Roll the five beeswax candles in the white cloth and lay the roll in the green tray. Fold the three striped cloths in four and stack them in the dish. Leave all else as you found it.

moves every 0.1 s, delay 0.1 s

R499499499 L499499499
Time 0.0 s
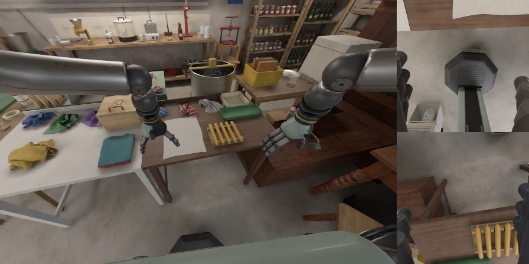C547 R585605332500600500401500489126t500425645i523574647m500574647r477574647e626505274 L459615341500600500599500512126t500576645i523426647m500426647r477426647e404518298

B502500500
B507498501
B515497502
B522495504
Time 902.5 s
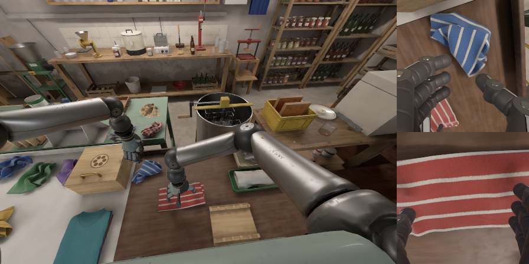C547 R478684313499600500401499486121t500430645i523568647m500568647r477568647e545582321 L422648349500600499523501597030t500525645i523477647m500477647r477477647e386548292

R501505498
R501505498
R500505498
R500505498500501500500
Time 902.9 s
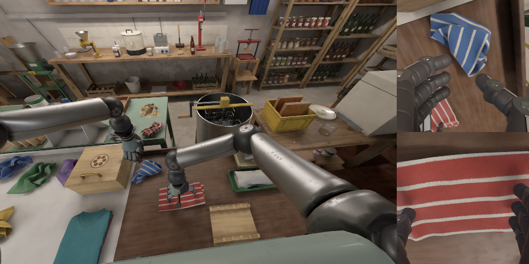C547 R478686312499600500401499486121t500430645i523568647m500568647r477568647e544583321 L422648349500600499523501597030t500525645i523477647m500477647r477477647e386548292

R501503499
R501502499
hold
hold
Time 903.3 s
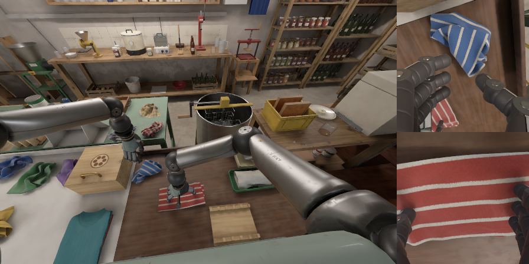C547 R478688312499600500401499487121t500430645i523568647m500568647r477568647e544584320 L422648349500600499522501597030t500525645i523477647m500477647r477477647e386548292

hold
R501500499
R501501499
R501502499
R501503499
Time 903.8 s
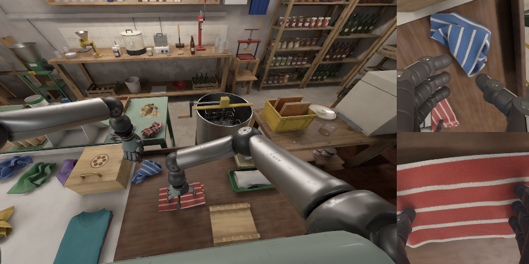C547 R478689312499600500401499487121t500430645i523568647m500568647r477568647e544585320 L422648349500600499522501597030t500525645i523477647m500477647r477477647e386548292

R501503499
R501503499
hold
hold
Rt500501500m500499499
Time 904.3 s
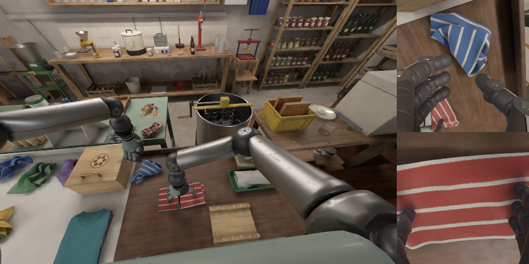C547 R477689312499600500401499487121t500430645i523568647m500568646r477568647e544585320 L422648350500600499522501597030t500525645i523477647m500477647r477477647e386548293

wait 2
Rr500501500
Ri500501500
Rt500502501
Rm500500501
Rm500497501
Rt500506502i500498501m500495502r500498501
Rt500510502i500495501m500493501r500495501
Rt500514503i500493502m500492502r500494502
hold
Rm500494501r500495501
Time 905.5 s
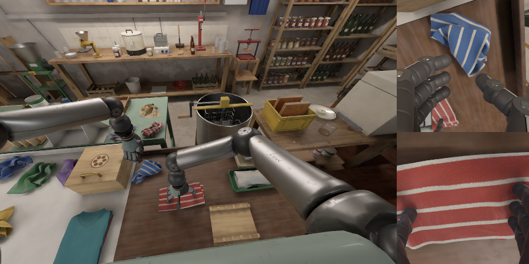C547 R477689312499600500401499487113t500434646i523566647m500564647r477566647e543585320 L422648350500600499522501597030t500525645i523477647m500477647r477477647e386548293

Rt500509502m500495501
R503503499i500496501m500495501
Rt500508501i500495500r500496500
R502503499t500508501m500495500
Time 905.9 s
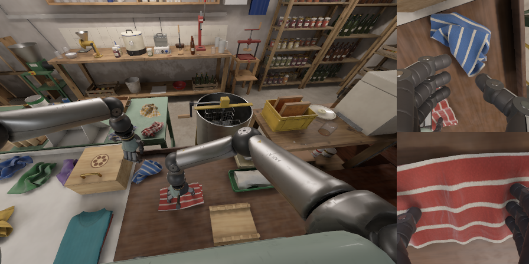C547 R477689312499600500401499487106t500438647i523564648m500561648r477563648e543585320 L422648350500600499522501597030t500525645i523477647m500477647r477477647e386548293

Ri500495500r500496500
Rt500508500i500496500m500495500r500496500
Rt500508500i500496500m500495500r500496500
R502502499t500508500i500495500r500496500
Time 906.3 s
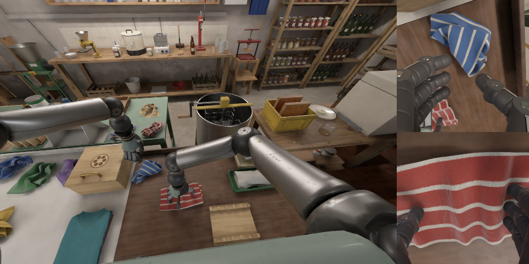C547 R477689312499600500401499487099t500442647i523560647m500558647r477560648e543585320 L422648350500600499523501597030t500525645i523477647m500477647r477477647e386548293

Rt500508500i500495500m500495500r500496500
R502503500t500507500i500495500m500495500r500496500
Rt500507500i500495500m500494500r500495500
Rt500507500i500495500m500494500r500495500
Rt500508499i500495500m500494500r500495500
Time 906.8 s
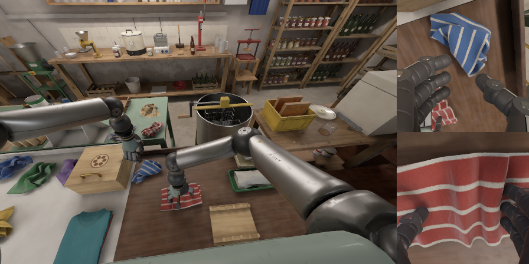C547 R477689312499600500401499487089t500447646i523555647m500553647r477555647e543585320 L422648350500600499522501597030t500525645i523477647m500477647r477477647e386548293

Ri500494500m500494500r500495500
Rt500508499i500494500m500494500r500495500
Rt500507500i500494500m500494500r500494500
Rt500507500i500494500m500494500r500494500
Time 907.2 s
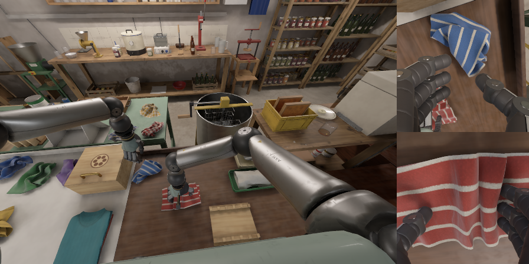C547 R477689312499600500401499487079t500453645i523551647m500549647r477552647e544585320 L422648350500600499522501597030t500525645i523477647m500477647r477477647e386548293

Rt500507500i500494500m500494500r500494500
Rt500507499i500494500m500494500r500494500
Rt500507499i500494500m500494500r500494500
R502503499t500509499i500492500m500491500r500492500
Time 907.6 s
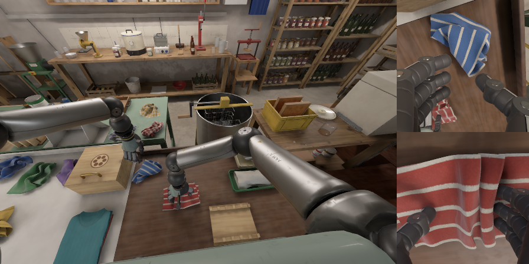C547 R477689312499600500401499487069t500458645i523546646m500544646r477546647e544585320 L422648350500600499522501597030t500525645i523477647m500477647r477477647e386548293

Ri500492500m500491500r500492500
Rt500507500i500492500m500491500r500492500
Rt500504500i500493500m500493500r500494500
Rt500502500i500496500
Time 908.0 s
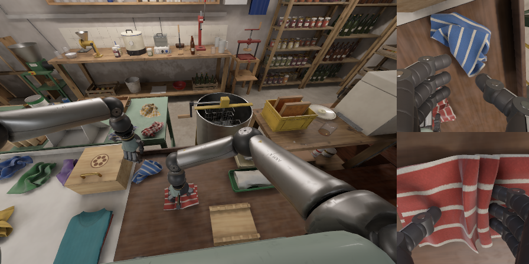C547 R477689312498600500401498487055t500465644i523539646m500537646r477539646e544585320 L422648350500600499522501597030t500525645i523477647m500477647r477477647e386548293

R502503499t500499500i500498500m500499500r500498500
Rt500496500i500501500m500502500r500501500
Rt500495500m500503500
Rt500494501m500504501
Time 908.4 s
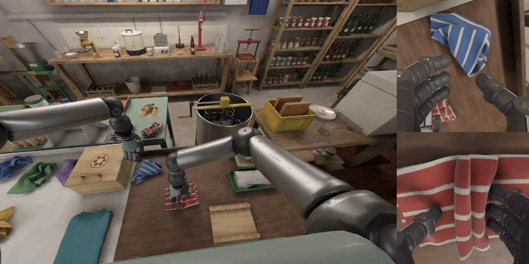C547 R477689312499600500401499487054t500464644i523537646m500536646r477537646e544585320 L422648350500600499522501597030t500525645i523477647m500477647r477477647e386548293

Ri500501501
R502503499t500495501i500501501m500504501r500501501
Ri500501501r500501501
Rt500501500i500499500m500500501r500499500
Rt500506499i500498500m500497500r500498500
R502503499t500510499i500496500m500496500r500496500
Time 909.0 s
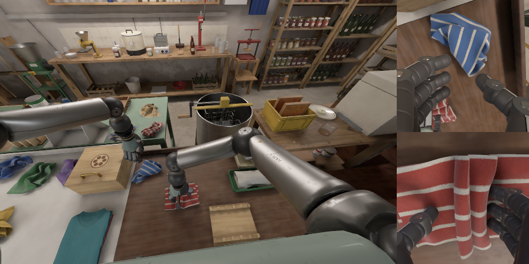C547 R477689312499600500401499487060t500460645i523538646m500537647r477538646e544585320 L422648350500600499523501597030t500525645i523477647m500477647r477477647e386548293

Rt500511499i500495500m500495500r500495500
Rt500511499i500494500m500494500r500494500
Ri500494500m500493500r500494500
Rt500506499i500494499m500493499r500494499
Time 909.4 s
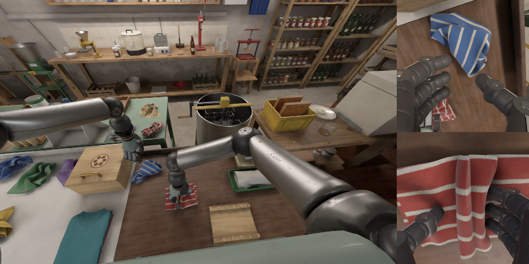C547 R477689312498600500401498487046t500470644i523534646m500533646r477534646e544585320 L422648350500600499522501597030t500525645i523477647m500477647r477477647e386548293

Rt500503500i500495500m500495500r500495500
Rt500501500i500496500m500496500
hold
R502503499t500501500i500497500m500497500r500497500
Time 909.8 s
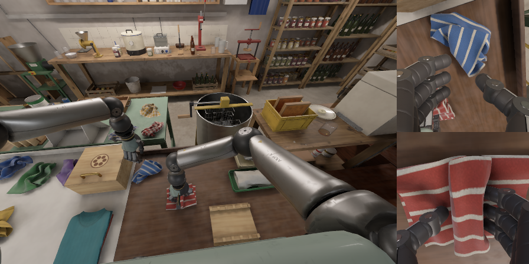C547 R477689312498600500401498487037t500473644i523529646m500528646r477529646e544585320 L422648350500600499523501597030t500525645i523477647m500477647r477477647e386548293

hold
Rt500504500i500496500m500496500r500496500
Rt500507499i500494500m500495500r500495500
Rt500508498m500495499r500495499
Rt500508498i500494499m500495499r500495499
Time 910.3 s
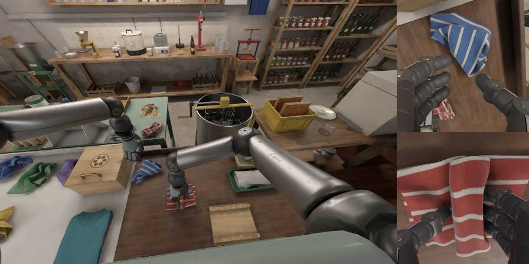C547 R477689312498600500401498487029t500478643i523525646m500524646r477525646e544585320 L422648350500600499522501597030t500525645i523477647m500477647r477477647e386548293

Rt500506499i500495500m500495500r500495500
R503503500i500495500m500495500r500496500
Rt500504500i500496500r500496500
Rt500504500i500496500m500496500r500496500
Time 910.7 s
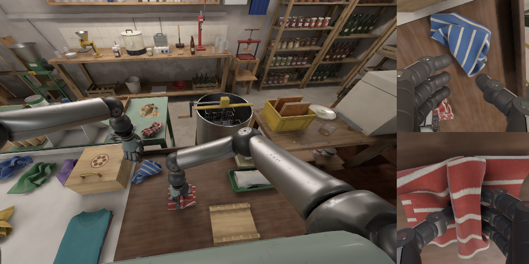C547 R477689312498600499401498487020t500483642i523521645m500520645r477521645e544585320 L422648350500600499522501597030t500525645i523477647m500477647r477477647e386548293

Ri500496500m500496500r500496500
Rt500504499i500496500m500495500r500496500
R503504499t500504499i500496500r500496500
Rt500504499i500496500m500496500
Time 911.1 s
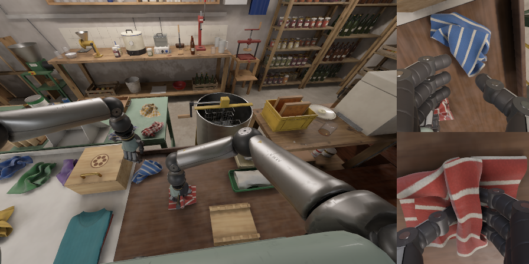C547 R477689312498600500401498487014t500486642i523518645m500517645r477517645e544585320 L422648350500600499522501597030t500525645i523477647m500477647r477477647e386548293

R504503499t500504499m500496500r500497500
Ri500497500
Rt500504499i500497500m500496499r500498500
Rm500495499r500498500
hold
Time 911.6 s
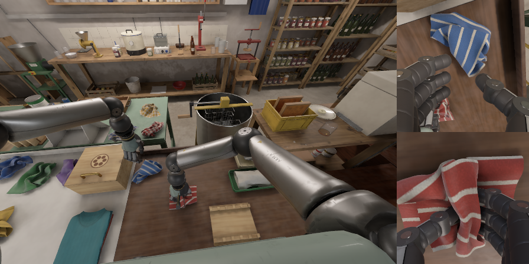C547 R477689312498600500401498487011t500488642i523514645m500516645r477514645e544585320 L422648350500600499523501597030t500525645i523477647m500477647r477477647e386548293

Rt500504499i500498500r500498500
hold
Ri500498500
Ri500497500m500495500r500498500
Rt500506498m500494499r500497499
R503502500i500496499m500493499
R503501500t500507498
Rr500498500
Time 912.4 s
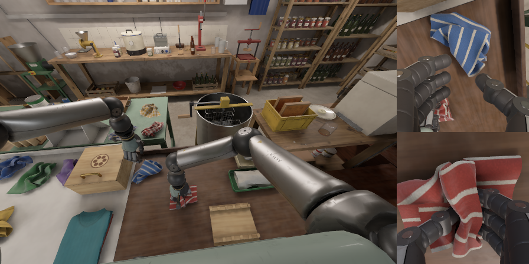C547 R477689312499600499401499487009t500489642i523513645m500515646r477512645e544585320 L422648350500600499522501597030t500525645i523477647m500477647r477477647e386548293

Rm500494499r500498500
Rt500507498i500497500m500493499r500497500
R503500499
Rt500507497i500496499
R502501500t500508497m500492498r500497499
Ri500496499
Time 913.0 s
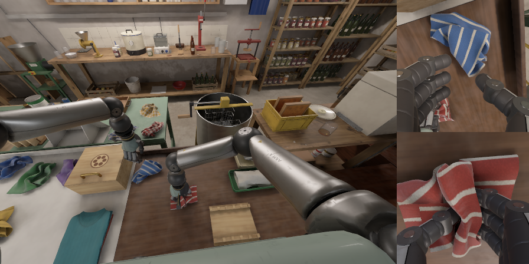C547 R478689312499600500401499487008t500489643i523511645m500514646r477511645e544585320 L422648350500600499522501597030t500525645i523477647m500477647r477477647e386548292

hold
Rm500492498r500497499
hold
R501499499
R502499499m500492498
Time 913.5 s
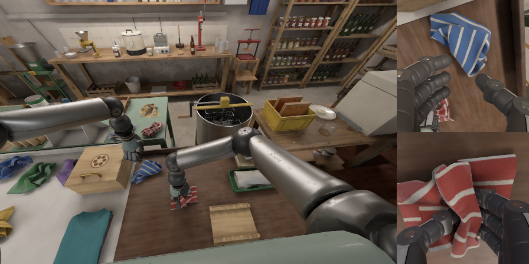C547 R478689312499600500401499487007t500489643i523510645m500514646r477510645e544585320 L422648350500600499522501597030t500525645i523477647m500477647r477477647e386548292

R502498499i500497499
R502496499t500508496
R501494500m500493498
R501492500r500498500
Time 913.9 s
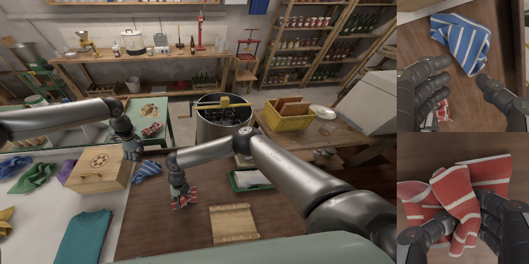C547 R478687312499600500401499487002t500492642i523508645m500512646r477509644e544584320 L422648349500600499523501597030t500525645i523477647m500477647r477477647e386548292

R501491499i500498500
R501491499t500506498
R501491499m500493498
R501491499r500498499
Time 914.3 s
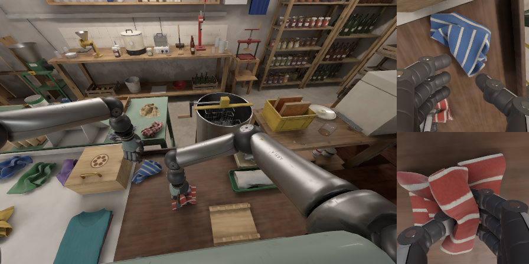C547 R478684312499600500401499487002t500492642i523507645m500512646r477508645e545582321 L422648349500600499522501597030t500525645i523477647m500477647r477477647e386548292

R501491499t500507497i500498499
R501491499m500492498
R501492499
R501493499
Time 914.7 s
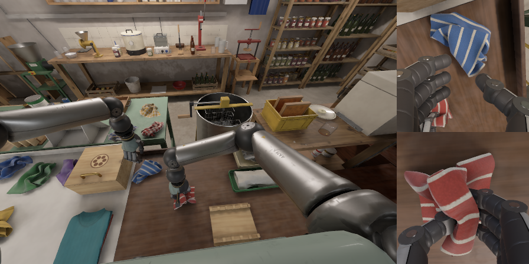C547 R478680312499600500401499487002t500492643i523507644m500512647r477507644e545580322 L422648349500600499522501597030t500525645i523477647m500477647r477477647e386548292

R501494499r500498500
R501495499
hold
R500498500t500508497
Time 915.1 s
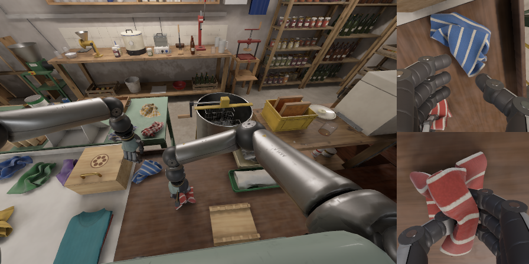C547 R478678312499600500401499487002t500492643i523507644m500512647r477506645e545580322 L422648349500600499522501597030t500525645i523477647m500477647r477477647e386548292

hold
R501499499i500498500
Rm500491497
hold
Rt500508496i500498499r500498499
R502497500500499500500
R504494501500498500500i500498499e501491503
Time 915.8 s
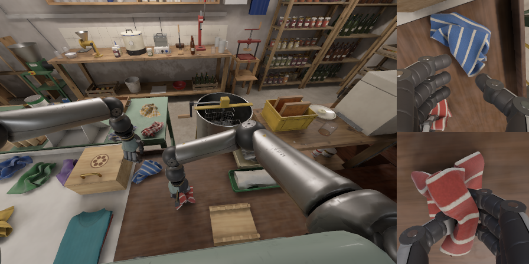C547 R478678312499600500401499487002t500492643i523506645m500512647r477506645e545579322 L422648349500600499522501597030t500525645i523477647m500477647r477477647e386548292

R506490503500496500500e502482506
R508486504500494500500e505478507
R510482505500493500500
R511479507500492500500
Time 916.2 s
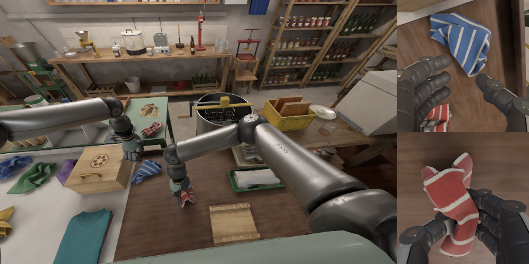C547 R480673314499600500402499480002t500492643i523506644m500512647r477506644e547571325 L422648349500600499523501597030t500525645i523477647m500477647r477477647e386548292

R513479508500490500500
R514479508500489500500
R515481509500488500500
R517484511500486500500
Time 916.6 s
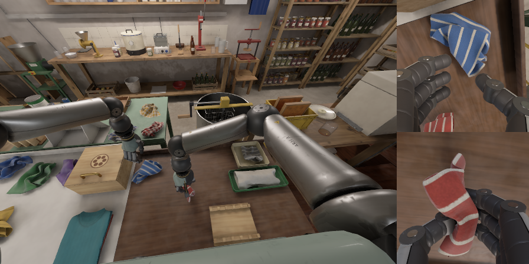C547 R486664318499600500407499464002t500492643i523506644m500512647r477506644e554564327 L422648349500600499522501597030t500525645i523477647m500477647r477477647e386548292

R518488512500485499500
R518491512499484499500
R519493512500484500500
R519494512500484500500
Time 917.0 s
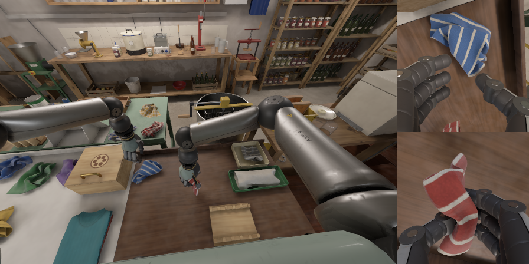C547 R493660323500600500418500443002t500493643i523506644m500512647r477506644e561559328 L422648349500600499522501597030t500525645i523477647m500477647r477477647e385548292

R519495512500484500500
R519495513500483500500e513488500
R519495512500483500500
R518494512500484500500
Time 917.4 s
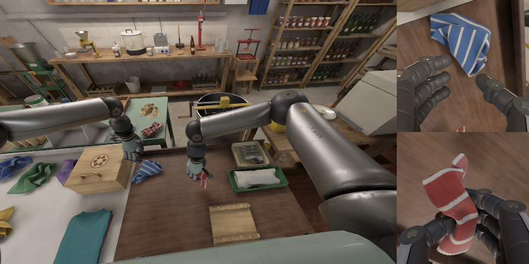C547 R501658329500600500434500425002t500493643i523506644m500512647r477506644e568554328 L422648349500600499522501597030t500525645i523477647m500477647r477477647e385548292

R518494512500484500500
R518494513500484500500
R518494513500484500500
R519494512500484500500e514497497
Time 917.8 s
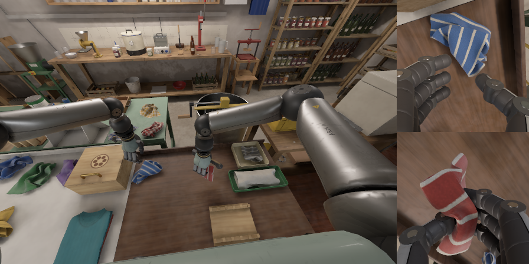C547 R508656335500600500455500411002t500493643i523506644m500512647r477506644e575550327 L422648349500600499522501597030t500525645i523477647m500477647r477477647e385548292

R519494512500483500500
R518495512500483500500
R518495512500484500500
R518495512501484500500
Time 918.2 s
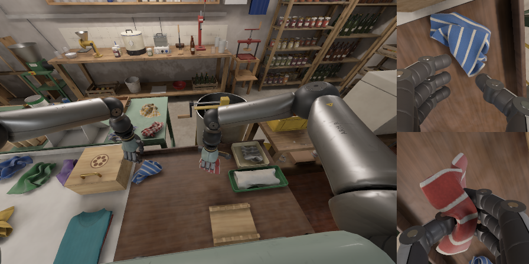C547 R516653341500600500479500402002t500493643i523506644m500512647r477506644e581548326 L421648349500600499523501597030t500525645i523477647m500477647r477477647e385548292

R518496512501484501500
R518497511501484501500
R518498512502484501500
R519499512503484501500
